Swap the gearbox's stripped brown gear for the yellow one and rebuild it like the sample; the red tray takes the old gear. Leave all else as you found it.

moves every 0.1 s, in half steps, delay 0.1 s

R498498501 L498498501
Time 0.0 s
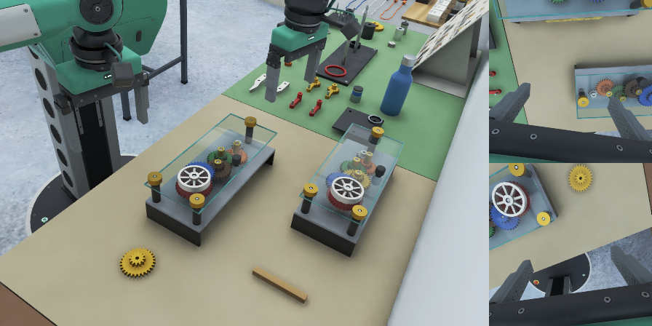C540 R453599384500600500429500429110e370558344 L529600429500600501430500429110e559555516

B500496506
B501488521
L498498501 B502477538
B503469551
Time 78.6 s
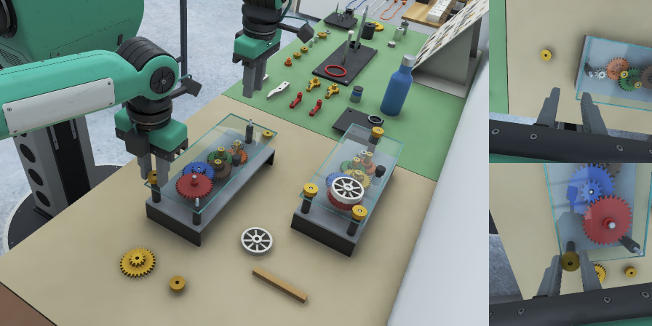C540 R470622383500600500594500467024e397562324 L512610441499600500448500415030e541561529

R498498501502394499500
R498498501502392499500e500502500
R497496502500392500500
R497496502500392500500
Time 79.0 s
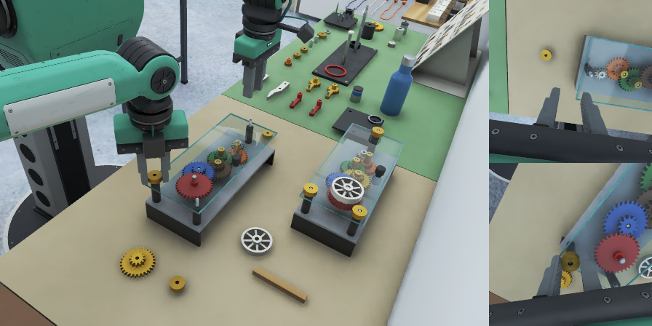C540 R470622383500600500589500545024e398563324 L512610441499600500448500415030e541561529

R497496502502392499500
R497496502502392499500e504504502
R497496502502392499500
R497496502502392499500
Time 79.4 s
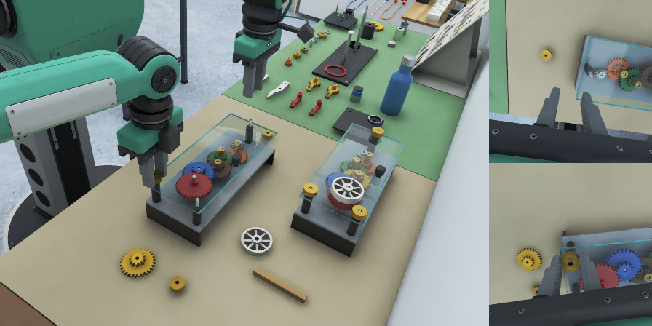C540 R470622383500600500528500596024e398564324 L512610441499600500448500415030e541561529

R497496502501392502500e503498500
R498496501501392502500
R498496501503392500500
R498494501503392500500
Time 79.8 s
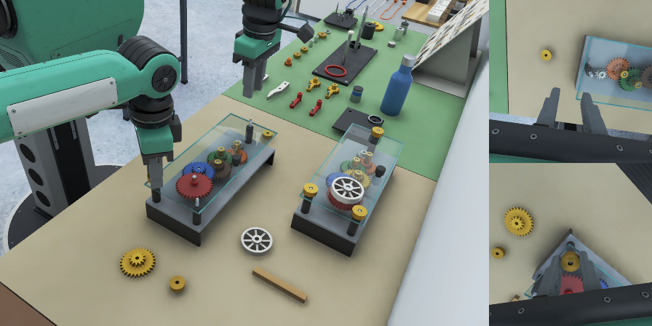C540 R470622383499600499458501591024e398564324 L512610442499600500448500415030e541561529

R498494501502392499500e500504500
R498494501502392499500
R498494501500392500500
R498494501500392500500e499500498
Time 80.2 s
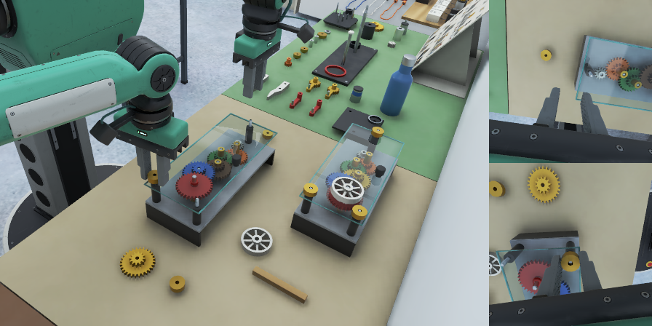C540 R470622383500600499405500531024e398566324 L512610441499600500448500415030e541561529

R498494501500392500500
R498494501500392500500
R498494501500392500500e500498500
R498494501500392500500
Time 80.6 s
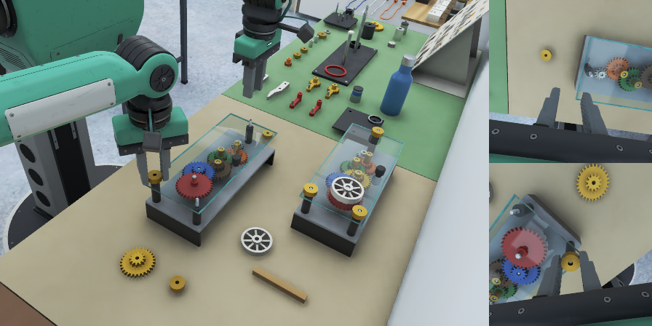C540 R470622383501600499412500452024e398567324 L512610441499600500448500415030e541561529

R498492501500392500500
R498492501500392500500
R498492501501392502500e503498500
R498492501501416502500
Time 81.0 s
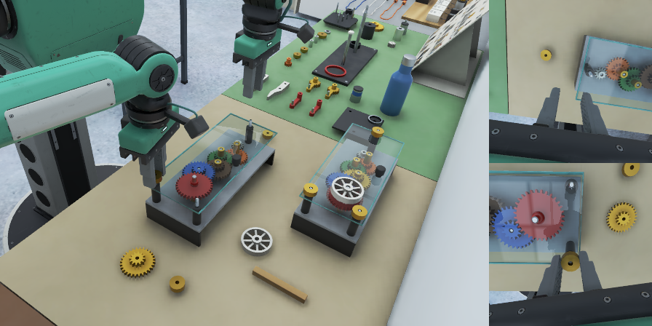C540 R470621383500600500485500401024e397567324 L512610441499600500448500415030e541561529

R500498503500460500500
hold
R498500501500498500500
hold
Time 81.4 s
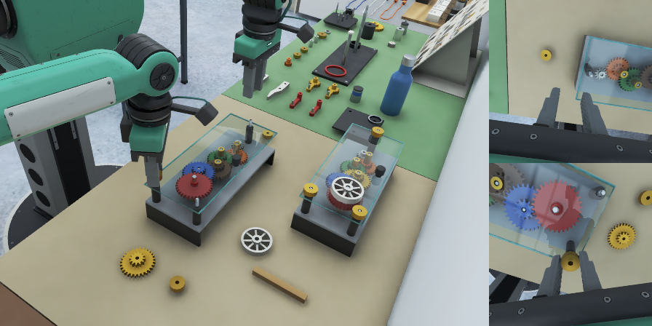C540 R470621383500600500503500400024e397567324 L512610441499600500448500415030e541561529

hold
R500478503
R493462500500502500500
R464466491500508500500
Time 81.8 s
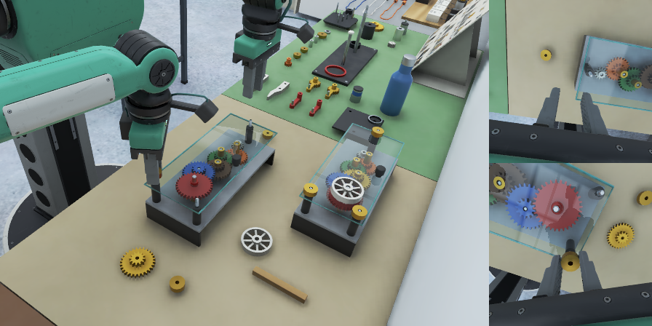C540 R469617383500600500503500400024e397565324 L512610441499600500448500415030e541561529

R432480480500514500500
R413502474500516500500
R413526474500516500500
R429556479500518500500e420520498
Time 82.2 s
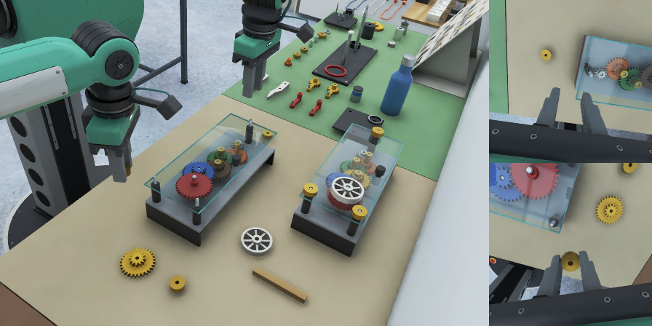C540 R455617378501600500493500400024e383565322 L512610441499600500448500415030e541561529

R448576485500518500500 L500498497
R467584492501516502500 L496498473
R479586495500516500500 L491498445e498490438
R489574498500512500500 L485500417
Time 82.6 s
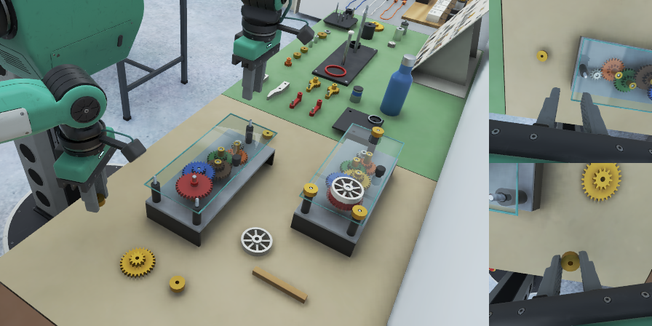C540 R445636375500600500479500402024e368573322 L511610435499600501448500415030e541560523

R493554500500508500500 L481498401
R497534502500506500500 L479500395
R500520503 L479500395
R500508503 L481506401e471500400
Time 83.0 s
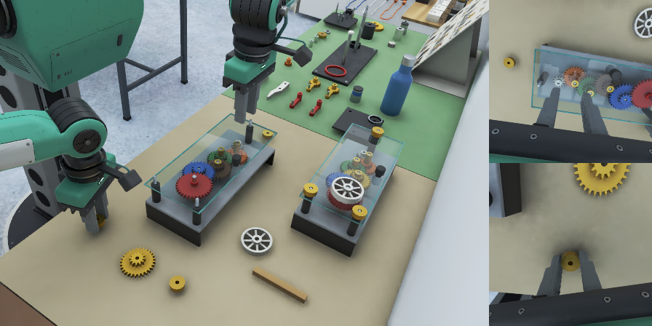C540 R444645375500600500474500403024e368576322 L507610415499600501448501415030e538560506

L485516413e470502413
L489526444e481516445
L495530476e491520474
L499518496
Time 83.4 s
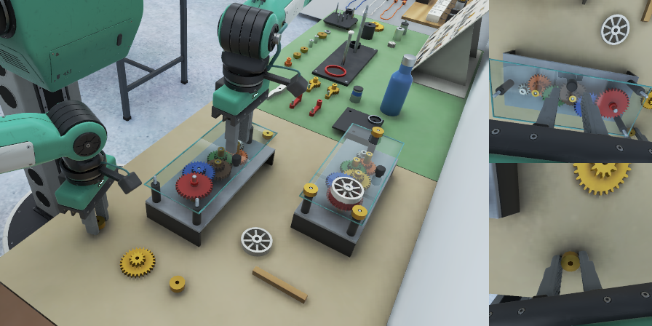C540 R444646375500600500474500403024e368577322 L504616399499600501448501415030e533562487

hold
L500498503
hold
R501498502499500498511 L500500503
L501510502
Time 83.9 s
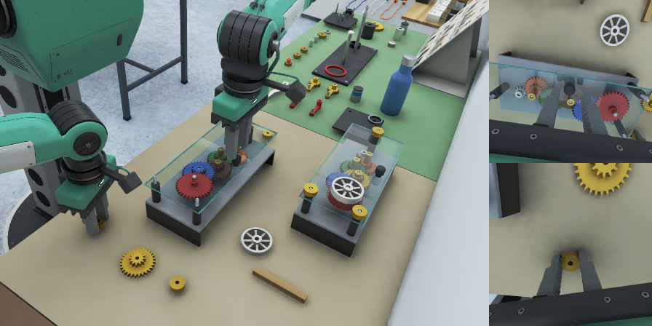C540 R444646375501600500474500403024e368577322 L504616399499600500448500415030e533563487

L502522503
L501526504
L500524503
L498520501
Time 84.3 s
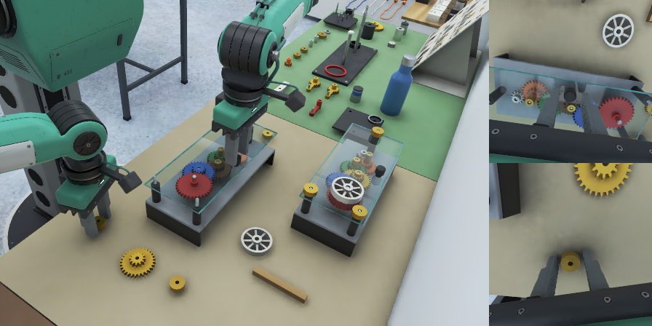C540 R444646375501600500474500403035e368577322 L505622399499600501448500415030e533566487

L498516501
L500510503
hold
hold
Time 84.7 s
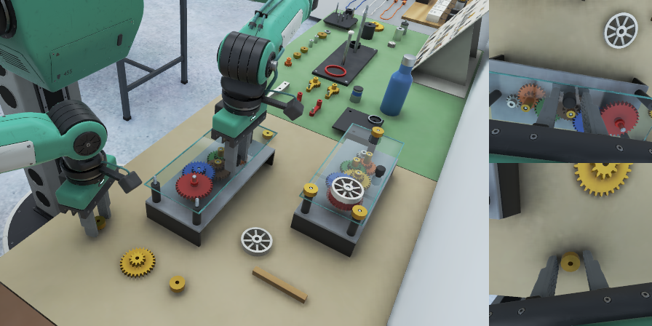C540 R444646375501600500474500403035e368577322 L505624399499600500448500415030e533567487

L500498503500500500470
hold
hold
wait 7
L500484503
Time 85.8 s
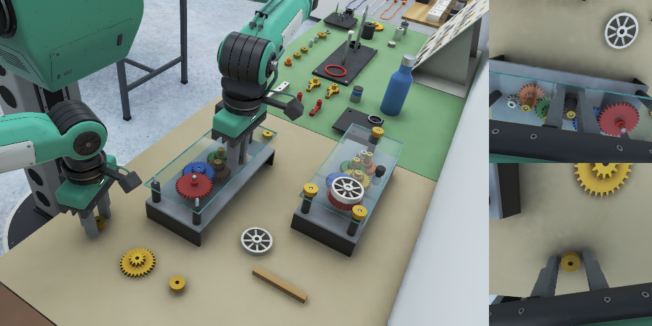C540 R444646375501600500474500403035e368577322 L505624399499600501448500415017e533567487

L500468503
L497460502
R497494502 L501460504
R498480501 L512464521
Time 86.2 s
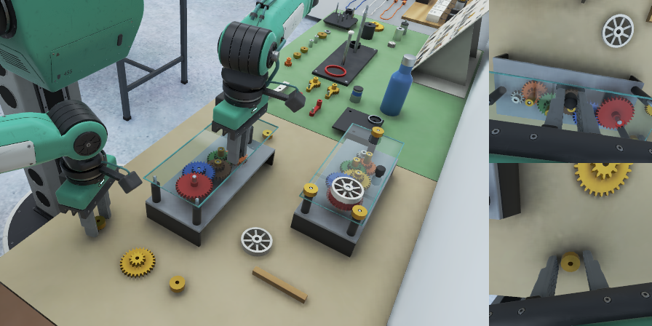C540 R444646375501600500474500403035e368577322 L505618399500600500448500415017e533564488

R501462502500500500491 L526468540e515482541
R503438505498504501500 L541478561e521488561
R506418505498510501500 L552488573e524500576
R516408506500512500500 L557496580e522504580
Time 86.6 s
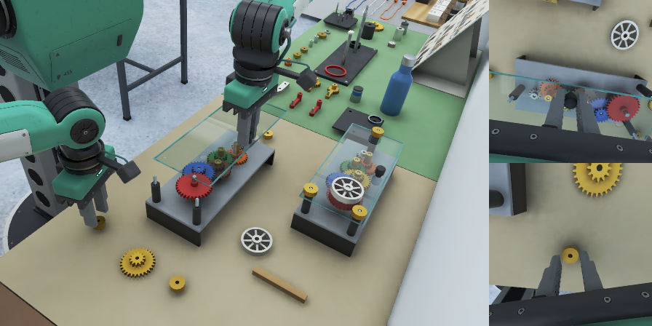C540 R444636375501600500472500404026e368572322 L512613408500600500448500415017e537561501

R527410507501512502500 L557498580e518502580
R545422512501512502500 L554498579
R563438516500512500500 L554498579
R578460520498514501500 L557498580
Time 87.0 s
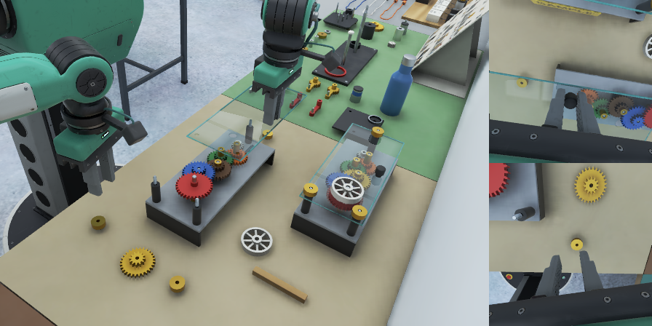C540 R451619376501600500464501407026e375567322 L523613423500600500448500415017e540562515

R588482523498514501500 L556498578
R593494524500512500500e600488517 L551498575e499502572
R591498524499512498500 L545496566e497498561
R585500523499512498500 L533496550
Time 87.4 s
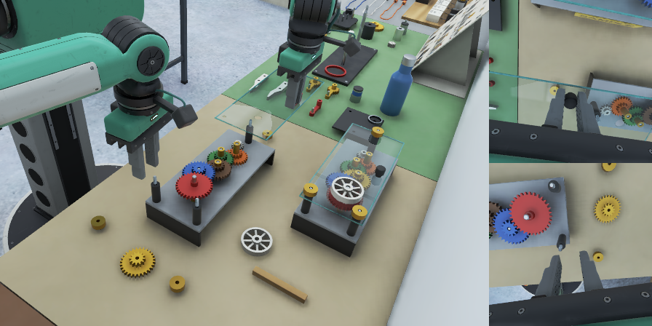C540 R469614380500600500455500411026e396563324 L535613440499600500448500415017e541563532

R576502520499510498500 L520498532
R553510512500506497500 L508498514
R526516506500504497500 L501496504
R507510503
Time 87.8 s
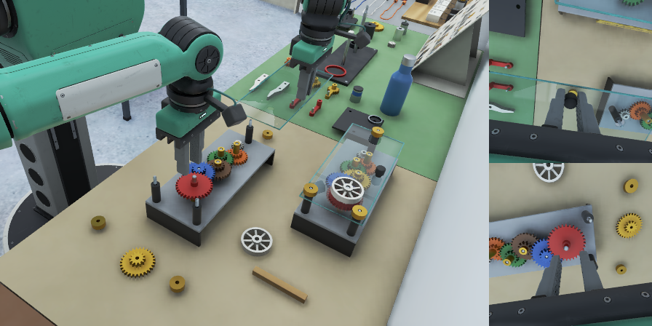C540 R486615385500600500449500414026e412564329 L541613447499600500448500415017e541563540

R500502500
R498500501500500500500
hold
R497500500
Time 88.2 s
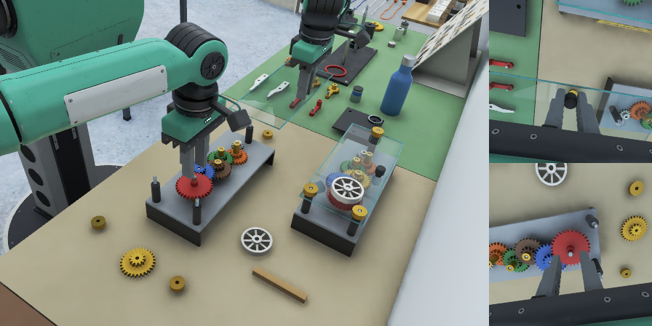C540 R487617385500600500448500415026e412564329 L540613447499600500448500415017e541563540

R497510500
R497522500
R498526501
R497524502
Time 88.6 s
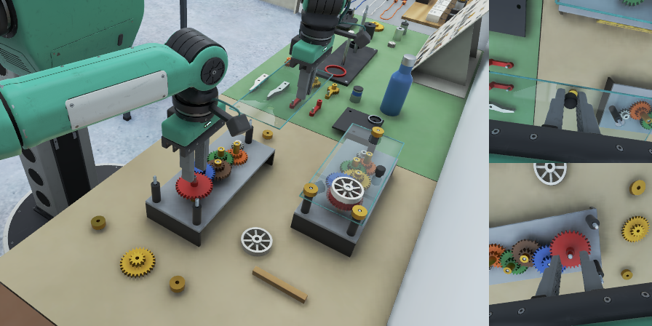C540 R487619385500600500448500415026e412565329 L540613447499600500448500415017e541563540

R497522502
R498518501
R498510501
hold
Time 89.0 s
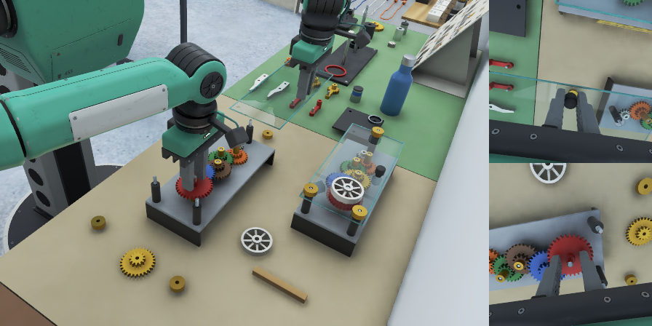C540 R487625385500600500448500415026e412568328 L540613447499600500448500415017e541563540

hold
R498498501500500500474
hold
hold
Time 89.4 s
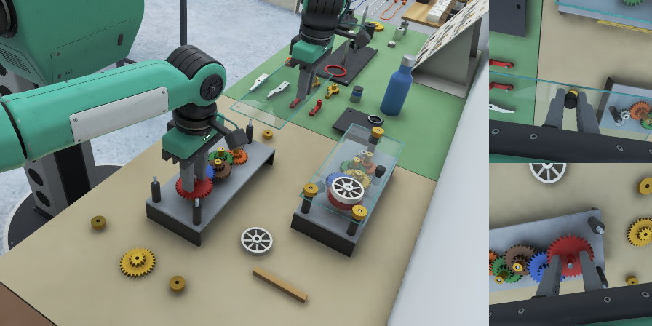C540 R487625385500600500448500415013e412568328 L540613447499600500448500415017e541563540

hold
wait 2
R497480500
R499462496
R510452476
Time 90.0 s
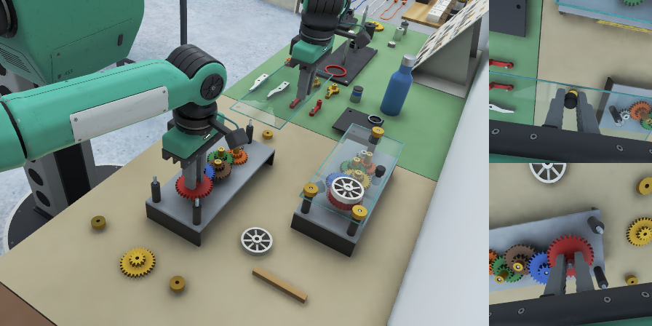C540 R487624385500600500448500415012e412568328 L540613447499600500448500415017e541563540

R523452449
R532468428e490486497
R537488417e493496497
R537510415e496506498
